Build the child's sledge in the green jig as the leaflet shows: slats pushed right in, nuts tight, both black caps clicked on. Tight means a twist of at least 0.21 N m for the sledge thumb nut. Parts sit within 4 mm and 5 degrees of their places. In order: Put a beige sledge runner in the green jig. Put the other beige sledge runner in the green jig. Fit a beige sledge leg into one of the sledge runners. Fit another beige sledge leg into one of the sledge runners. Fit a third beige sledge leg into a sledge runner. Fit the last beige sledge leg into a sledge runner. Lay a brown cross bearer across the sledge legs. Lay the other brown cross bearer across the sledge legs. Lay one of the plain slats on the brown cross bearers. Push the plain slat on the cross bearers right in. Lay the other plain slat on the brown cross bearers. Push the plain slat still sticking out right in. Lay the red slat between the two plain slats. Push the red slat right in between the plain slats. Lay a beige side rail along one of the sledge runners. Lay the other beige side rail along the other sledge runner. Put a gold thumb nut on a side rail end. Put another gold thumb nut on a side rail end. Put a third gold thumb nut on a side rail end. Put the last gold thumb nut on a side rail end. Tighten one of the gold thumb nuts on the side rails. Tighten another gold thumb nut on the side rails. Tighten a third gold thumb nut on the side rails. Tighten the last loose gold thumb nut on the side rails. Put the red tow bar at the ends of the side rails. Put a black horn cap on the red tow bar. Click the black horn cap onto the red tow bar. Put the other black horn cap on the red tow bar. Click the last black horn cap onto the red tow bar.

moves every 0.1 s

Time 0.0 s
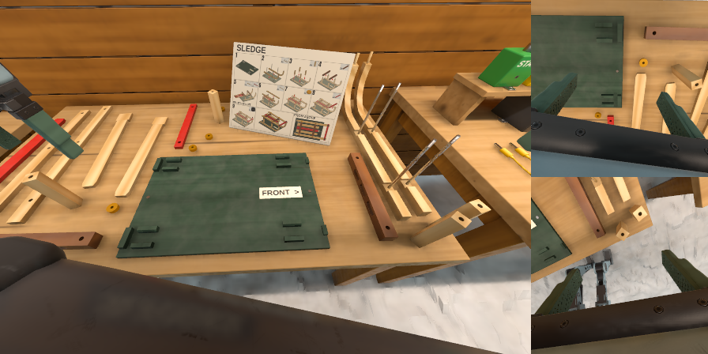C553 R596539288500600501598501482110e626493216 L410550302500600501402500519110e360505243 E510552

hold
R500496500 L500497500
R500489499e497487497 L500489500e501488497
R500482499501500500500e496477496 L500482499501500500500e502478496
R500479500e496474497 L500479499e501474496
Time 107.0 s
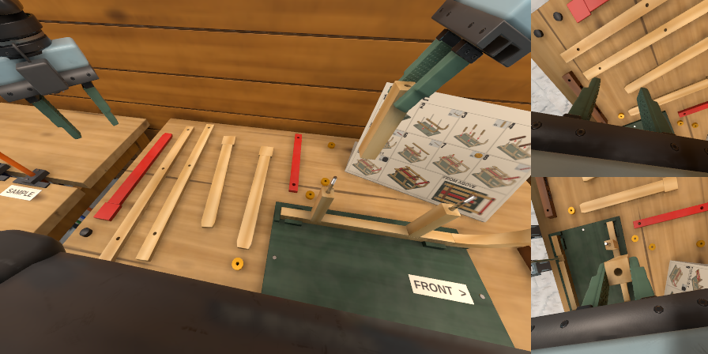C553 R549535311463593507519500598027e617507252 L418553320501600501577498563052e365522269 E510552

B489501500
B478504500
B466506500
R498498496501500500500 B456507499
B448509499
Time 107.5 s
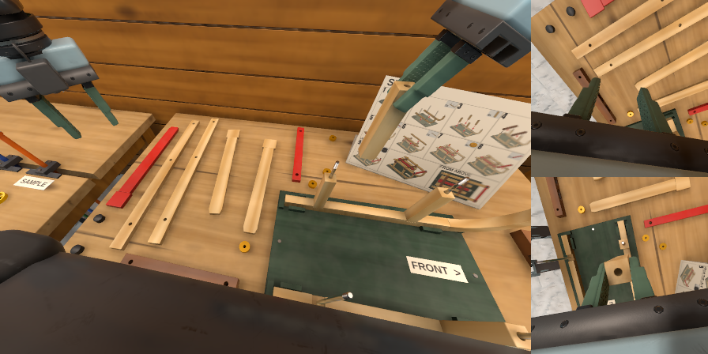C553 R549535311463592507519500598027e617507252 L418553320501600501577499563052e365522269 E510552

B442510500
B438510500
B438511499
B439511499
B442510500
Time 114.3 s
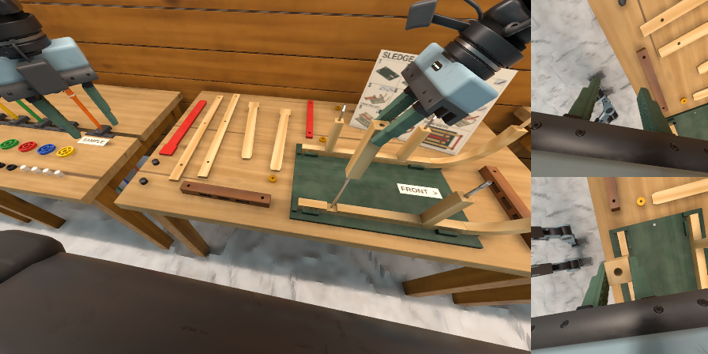C553 R548552312460591508518500598027e622515252 L418553320501600501577498563052e365522269 E510552

R500514500e502505500
R500527500e503510501
R500539500
R500546500
R500547500
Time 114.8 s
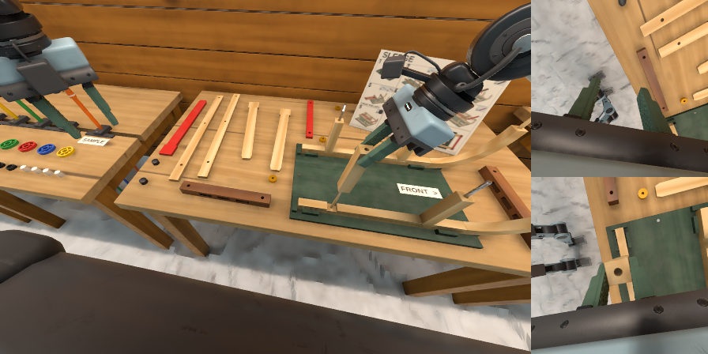C553 R548566312460591508518500598027e623521252 L418553320501600501577498563052e365522269 E510552

R500547500
R500544500
R500533500
R500520500
R500509500500500498500
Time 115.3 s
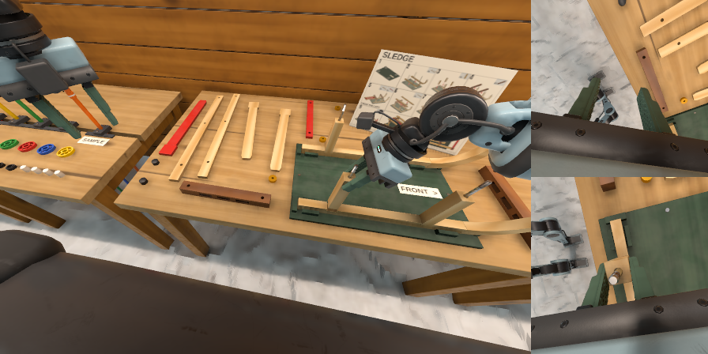C553 R548589312460591508519500598027e624530254 L418553320501600501577498563052e365522269 E510552

R501503500499500497500
R500501500500500501500
R500501500501500504500
R500501500500500501500
R500501500499500497500
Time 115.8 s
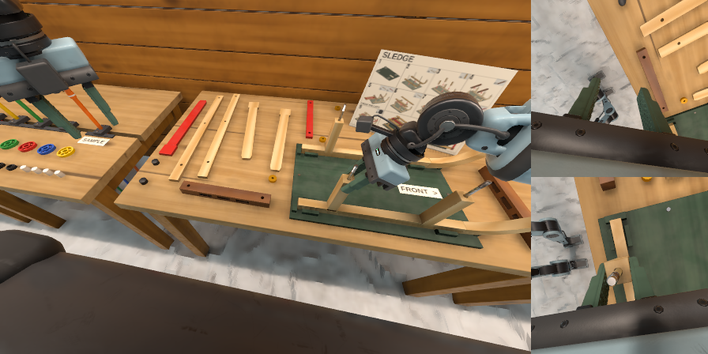C553 R548590312459591508519500598027e624531254 L418553320501600501577498563052e364522269 E510552

R500501500500500499500
R500501500501500504500
R500501500501500503500
R500502500500500499500
hold
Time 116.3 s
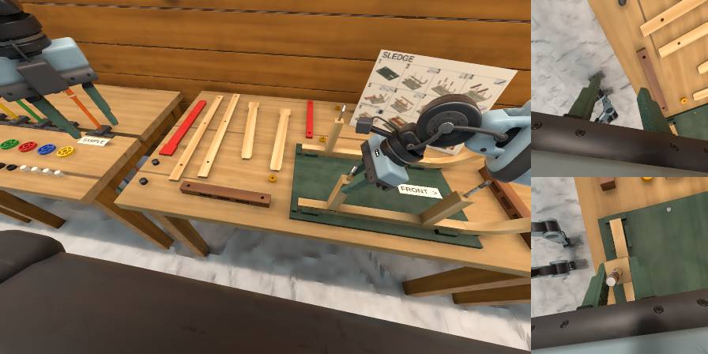C553 R548591312458591508519500598027e624532254 L418553320501600501577498563052e364522269 E510552

hold
hold
R501502500e499498501
R500504500500500500525e500499500
R500503500e500500500
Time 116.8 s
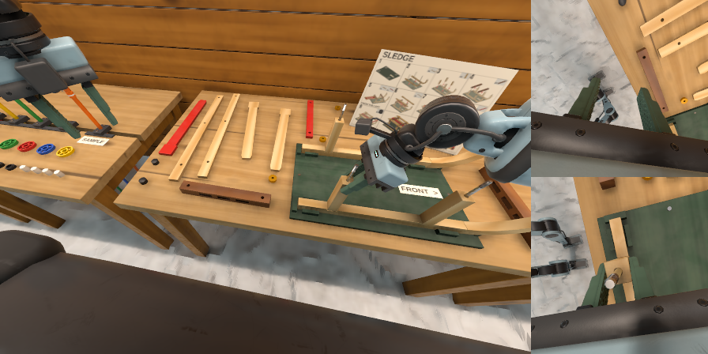C553 R548592312459591508519500598031e624531254 L418553320501600501577498563052e365522269 E510552

Re500499500
hold
hold
hold
hold
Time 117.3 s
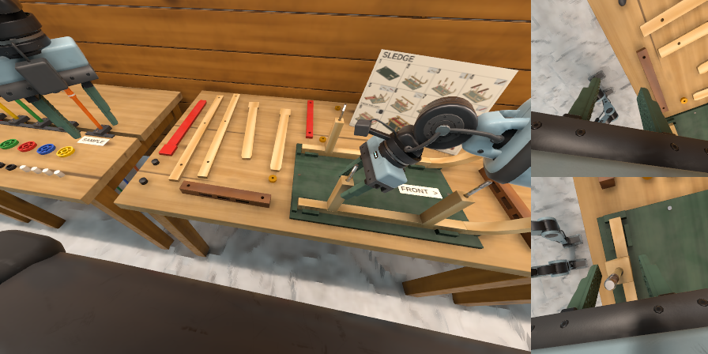C553 R548592312459591508519500598052e624531254 L418553320501600501577498563052e365522269 E510552

R500489500 L505505501500498500508
R501477499 L511512502500496500500
R509468495499496499500 L519522503500492500500
R519464491499491496500 L527530504500489500500
R532469485500486493500 L532535505500488500500
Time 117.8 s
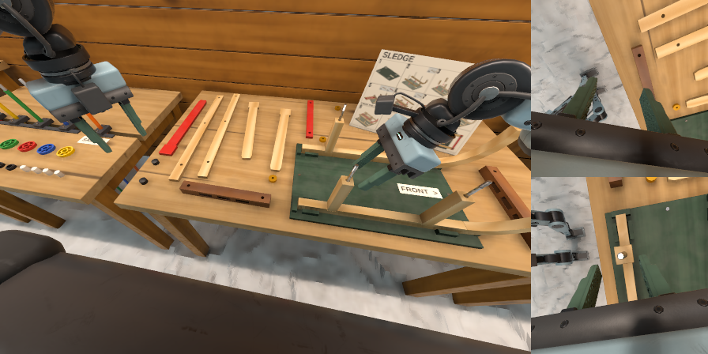C553 R554577309462593504509499600052e626527251 L428564322501600501568499574060e367522273 E510552

R542475479500481492500 L534538505500487500500e516498521
R546479477500478491500 L534538505500486500500
R547479477501478490500 L533538505500486500500
R547480477502478490500 L533539505500486499500
R547480478502478490500e510494475 L534537506500486499500
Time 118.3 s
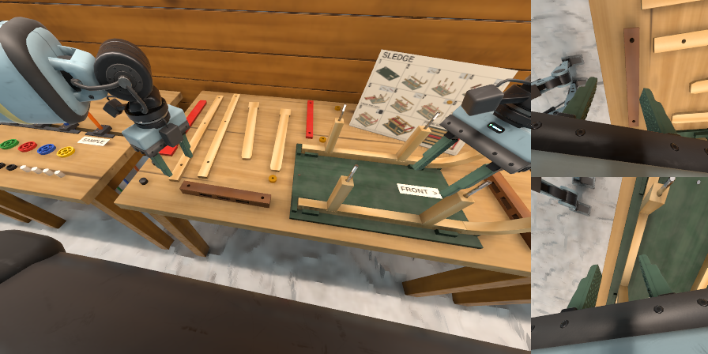C553 R577567298478597495473498596052e633524238 L445584324500600501548499588060e378524286 E510552

R548479479503478490500 L534537506500486500500
R547479479504478491500 L533538505500486500500e528508524
R545479480505479492500 L532536505500487499500e529508522
R541481482505480493500 L530532505501488499500
R531486486503485494500 L522524504501491500500
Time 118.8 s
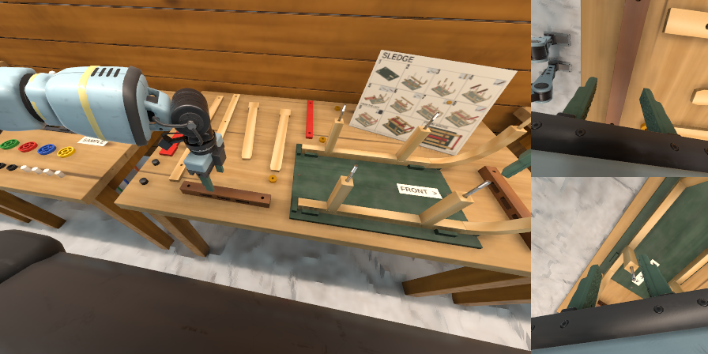C553 R601556286495600499437498577052e638524222 L463604328501600501524499597060e394529299 E510552

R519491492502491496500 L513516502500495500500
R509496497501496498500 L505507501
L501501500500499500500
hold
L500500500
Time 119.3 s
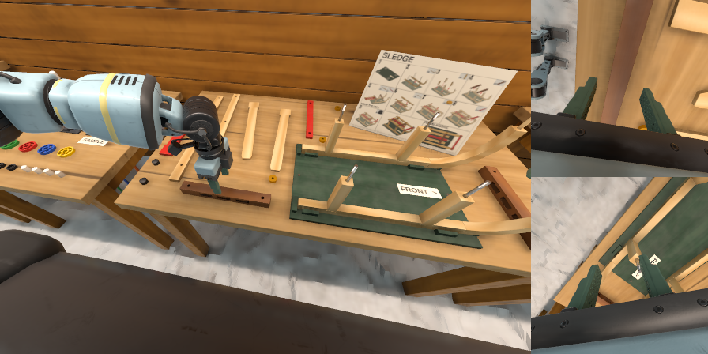C553 R607554284499600501430499572052e639525219 L467608328501600501519499598060e398531302 E510552

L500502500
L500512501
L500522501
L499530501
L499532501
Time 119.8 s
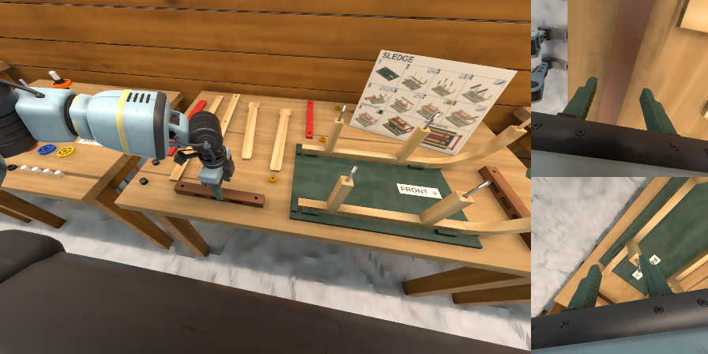C553 R607554284499600501430499572052e639525219 L467619329500600501519499598060e399535303 E510552

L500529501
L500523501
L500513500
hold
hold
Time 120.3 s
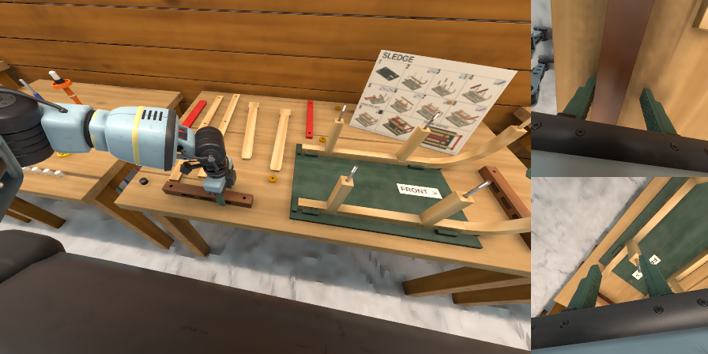C553 R607554284499600501430499572052e639525219 L467627329500600501519499598060e401541303 E510552

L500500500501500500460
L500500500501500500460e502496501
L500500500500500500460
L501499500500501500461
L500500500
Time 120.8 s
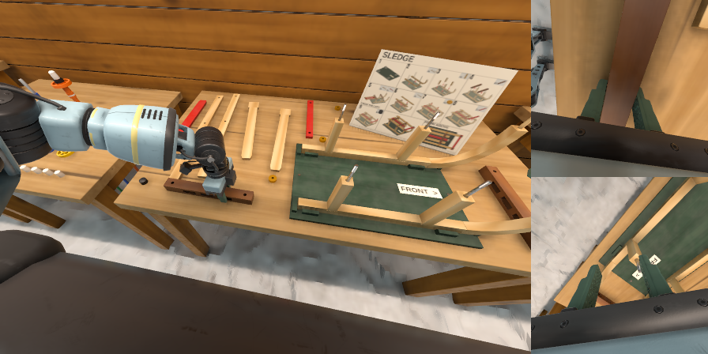C553 R607553284499600501430499572052e639525219 L467627329501600502520498598034e401539304 E510552

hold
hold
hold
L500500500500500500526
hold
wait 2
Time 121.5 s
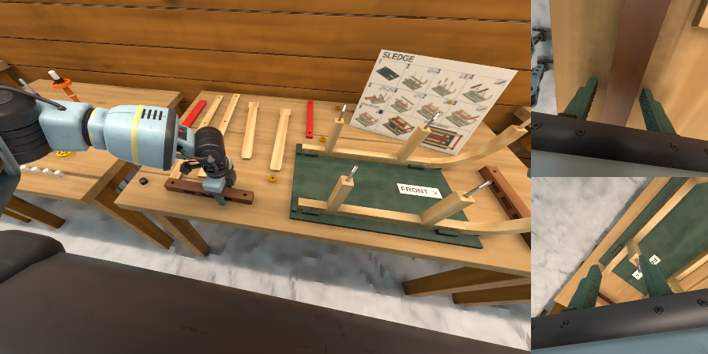C553 R607553284499600501430499572052e639525219 L467627329501600502520498598059e401540304 E510552

hold
hold
L500498500
L500494500
L500487500
L500479500
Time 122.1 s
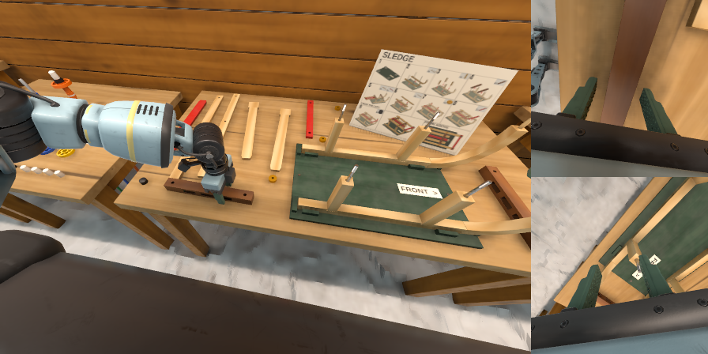C553 R607553284499600501430499572052e639525219 L467622329501600502520498598060e400538303 E510552

L498474501
L496474501
L491478502
L484483503
L478487504
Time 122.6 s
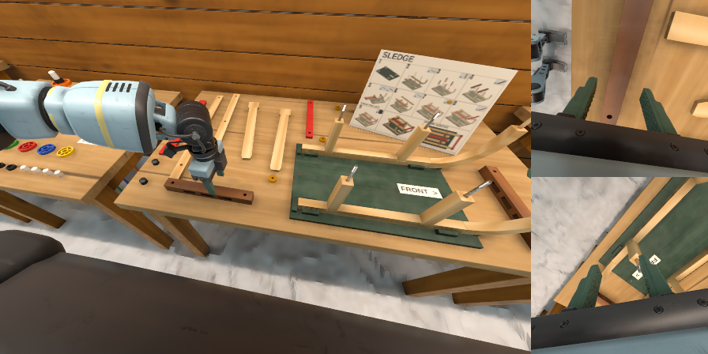C553 R607553284499600501430499572052e639525219 L461610330501600502520498598060e394533300 E510552

L475491505
L479494504e485495490
L486497503
L492498502
hold
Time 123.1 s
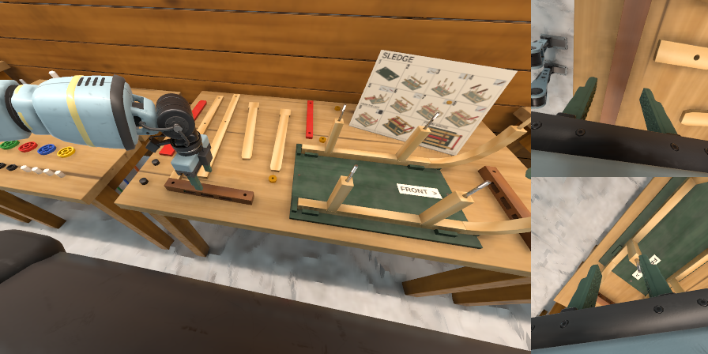C553 R607554284499600501430499572052e639525219 L453608331501600501520498598060e388531296 E510552

hold
hold
L500512501
L500524501
L500531500499499500500
L500532500
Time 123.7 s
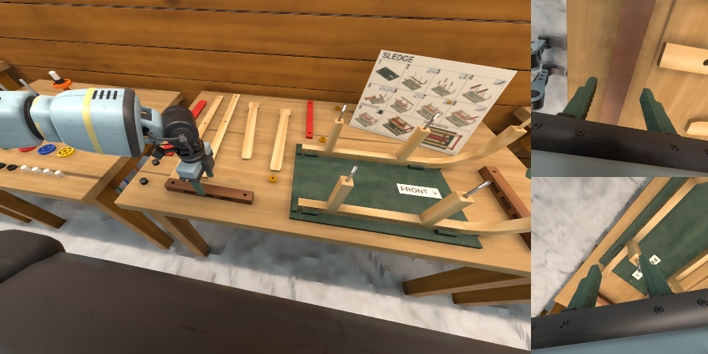C553 R607554284499600501430499572052e639525219 L453617332501600501520499598060e389536297 E510552

L500529500
L500523500
L500513500e503503502
hold
hold
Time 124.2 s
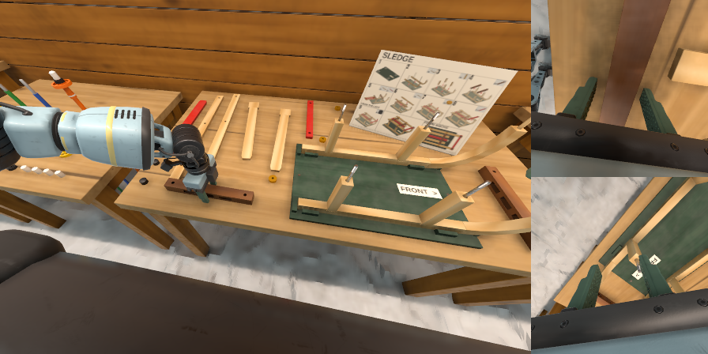C553 R607554284499600501430499572052e639525219 L453627332501600501519499598060e391540298 E510552

L500499500500500500460
L500500500500500500460
L500500500500500500460
L500500500500500500460
L500500500500500500490
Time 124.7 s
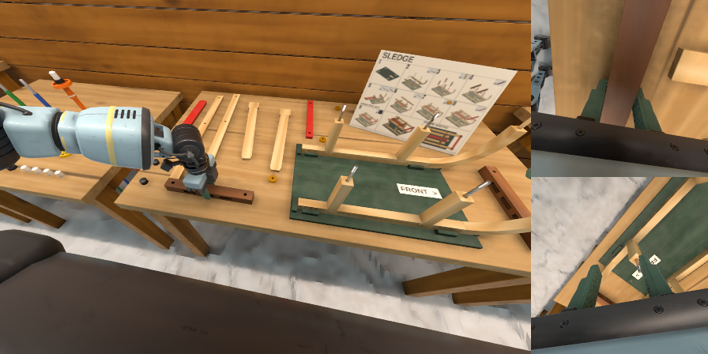C553 R607554284499600501430499572052e639525219 L453627332501600501519499598034e391540298 E510552

L500500500500500500490
L500500500500500500490
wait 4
L503485501500503500500
L509470502500507500500
L519462503500516500500
L527461504500524500500
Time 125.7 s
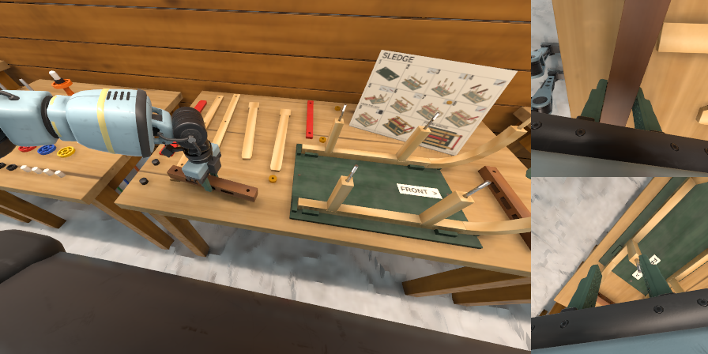C553 R607554284499600501430499572052e639525219 L459614333501600501537499593034e392536299 E510552

L531461506500526500500e522480510
L532462506500526500500
L531462506500527500500
L531462506500527500500
L531462506500527500500
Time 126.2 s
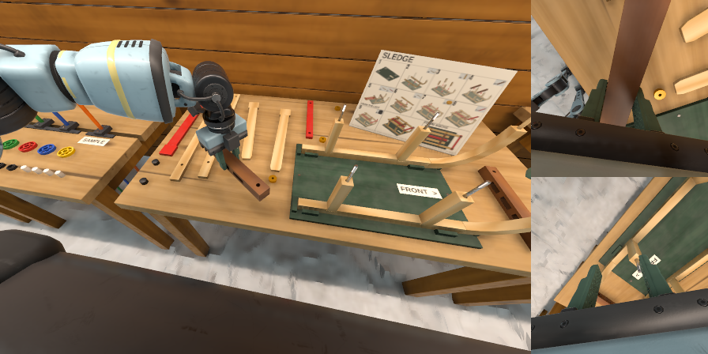C553 R607554284499600501430499572052e639525219 L474595335500600501575499566034e405526304 E510552

L531461505500527500500
L531461505500527500500
L531462506500526500500
L531462506500526499500
L531463506501527499500
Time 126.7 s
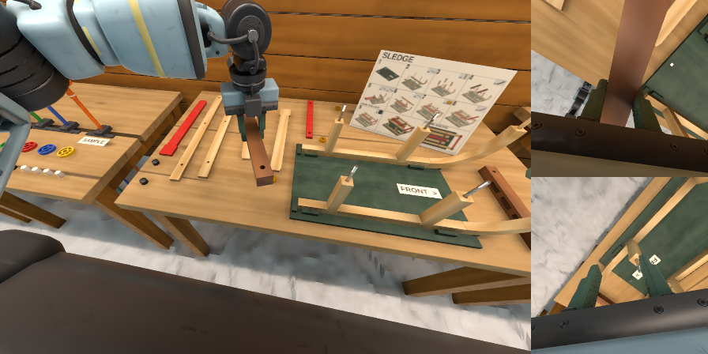C553 R607554284499600501430499572052e639525219 L493572338501600500599499515034e421519307 E510552

L529464505501526500500
L526468504500523500500
L520476504500517500500
L512485503500510500500
L505493501500504500500
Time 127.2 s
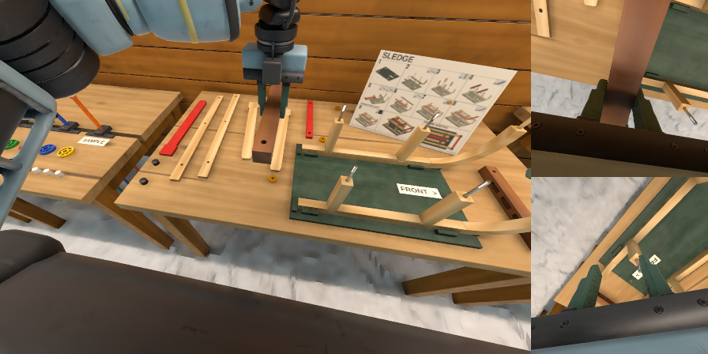C553 R607554284499600501430499572052e639525219 L504559340500600500599500483034e435514306 E510552

hold
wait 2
B501499500
B501495500
B502490500
B504484500
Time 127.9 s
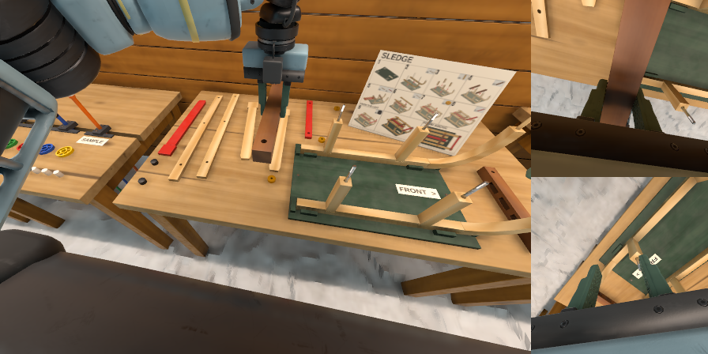C553 R607554284499600501430499572052e640525219 L504558340501600500598499483034e437514306 E510552

B506479501
B507475501
B507471501
B508468500
B509466501
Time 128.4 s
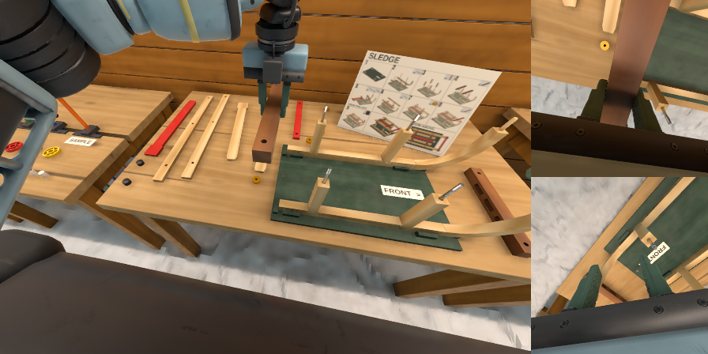C553 R607554284499600501430499572052e639525219 L504558340501600500598500483034e436514306 E510552

B509465501
B509464501
B509465501
B509467501
B508469500
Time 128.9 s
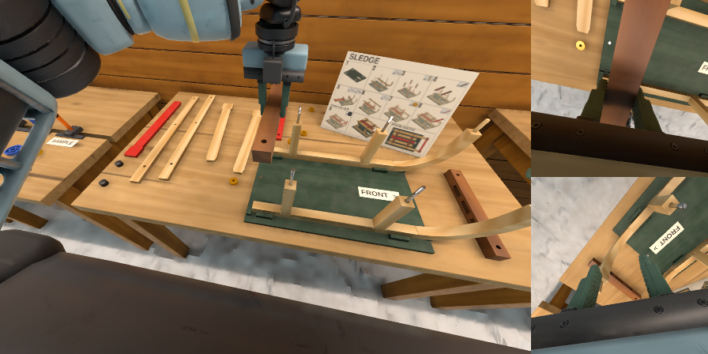C553 R607554284499600501430499572052e639525219 L504558340500600500598500483034e435514306 E510552

B507471500
B506474501
B506479501
B505484500
B503489500
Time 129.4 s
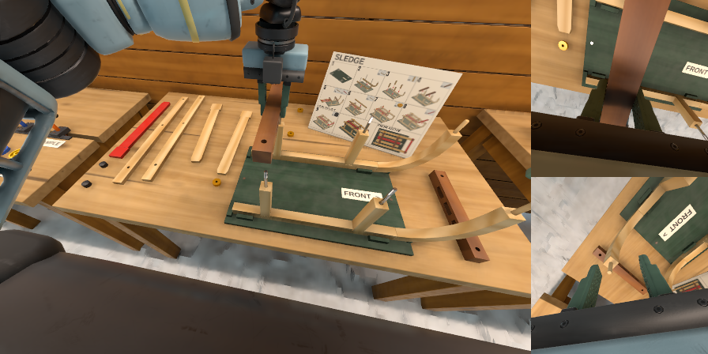C553 R607554284499600501430499572052e639525219 L504558340500600500598500483034e436514306 E510552

B501494500
hold
hold
hold
hold
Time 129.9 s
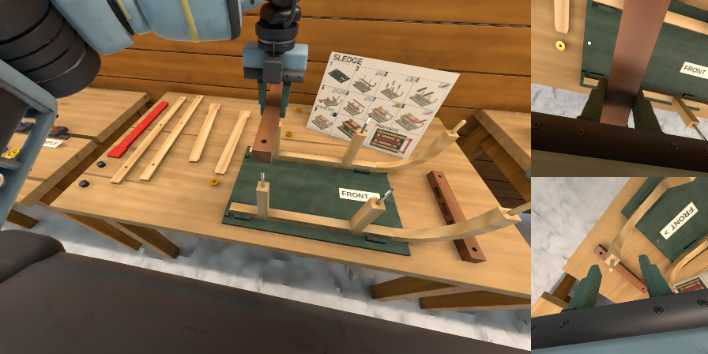C553 R607554284499600501430499572052e639525219 L504558340500600500598500483034e436514306 E510552

hold
hold
hold
L499507500
L499514499500501500500
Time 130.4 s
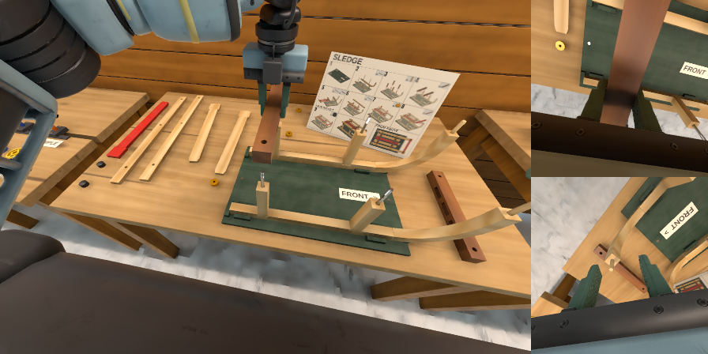C553 R607554284499600501430499572052e639525219 L504559340500600500598500483034e435514306 E510552

L498517499
L499516499
L499510500
hold
hold
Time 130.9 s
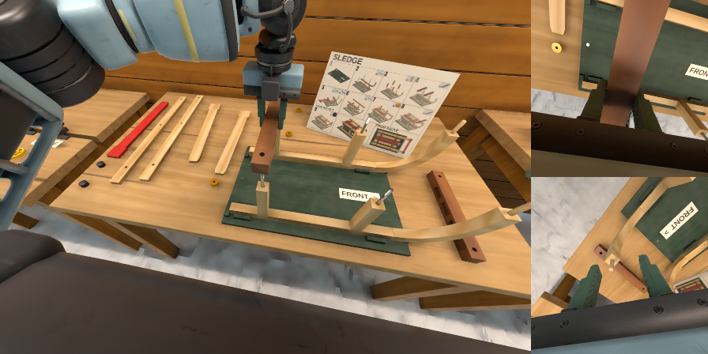C553 R607554284499600501430499572052e639525219 L504566340500600500598500482034e434517307 E510552

hold
L500506499500501499500
L501513498
L500512499
L500508500
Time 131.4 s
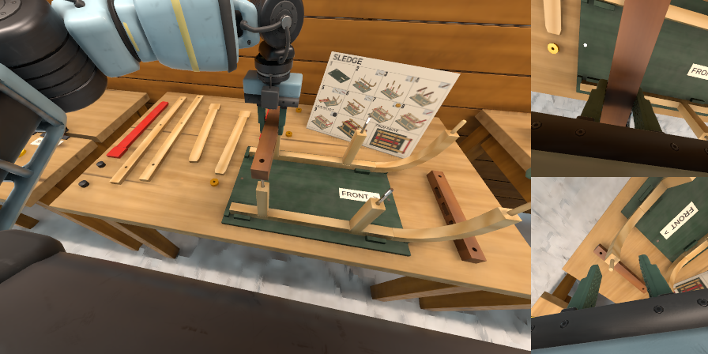C553 R607554284499600501430499572052e639525219 L504571340501600500598499481034e433520308 E510552

L500506500
L500505500
L500502500
hold
hold
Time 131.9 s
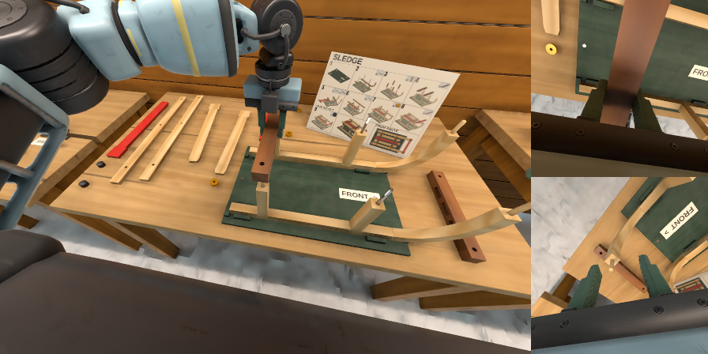C553 R607554284499600501430499572052e639525219 L504572340501600500598499481034e433521308 E510552

L500508500
L500517500
L500521500
L500519500
L500517499
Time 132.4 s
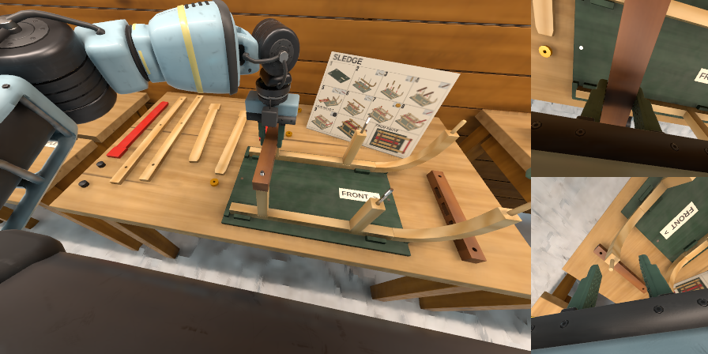C553 R607554284499600501430499572052e639525219 L504582340501600500598499481034e432525309 E510552

L500514499
L500508500
L500505500500500500524
hold
hold
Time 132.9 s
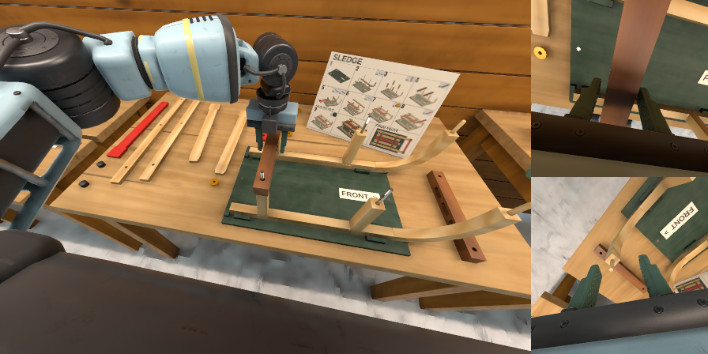C553 R607554284499600501430499572052e639525219 L504585340501600501598499481057e432527309 E510552

hold
hold
hold
R508500506500498500508 L499486500
R517500513500496500500 L496471500
R528500521500494500500 L485464497
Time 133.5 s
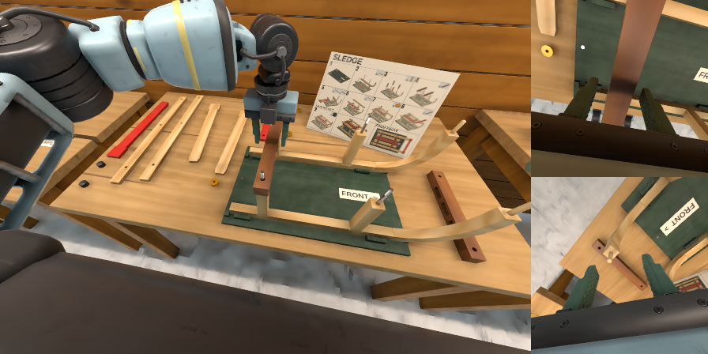C553 R612554288499600501427499569060e639525220 L502577339501600501598499481058e431524309 E510552

R536501528500492500500 L472463493
R539501531500490500500 L464463492e466479490
R538504530500490499500 L462465491
R532515525501490499500 L460469490
R525528519501490500500 L458473490
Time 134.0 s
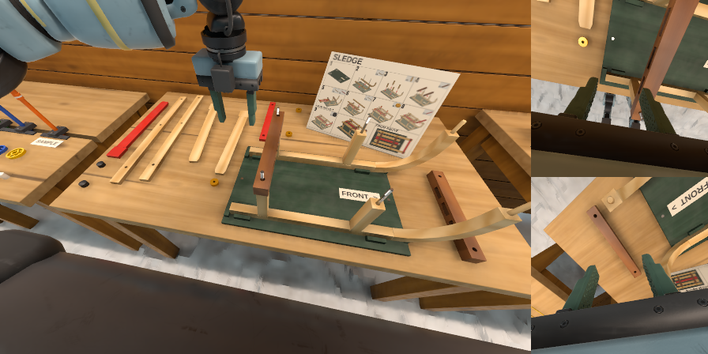C553 R631558303498600501416498554060e636525229 L482558334502600501598499481058e413514303 E510552

R518539513500490500500 L455481489
R512547509500490499500e502513500 L453487489
R510551508501491499500e502513499 L451493489
R510551508501491500500e501513502 L449497488
R510551507500491500500 L448501488500500501500
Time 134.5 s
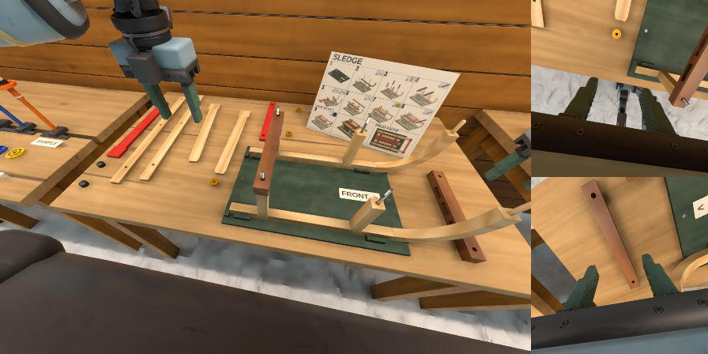C553 R638585308499600500408499538060e637532231 L454553328502600501598499481058e390515293 E510552

R510549508500490500500 L448499488
R510548507501491500500 L448501488e463510470
R509543506501492500500 L449501488
R506531504500494499500 L450500488
R503520503500496499500 L454500490
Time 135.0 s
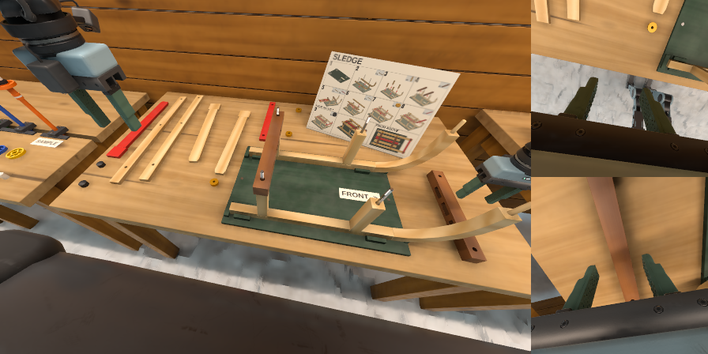C553 R643607311499600500403499524060e636540235 L426553322501600501598499481058e370522277 E510552

R502509502 L466500492
L479500495
R501500500 L491500498
hold
L500500500
hold
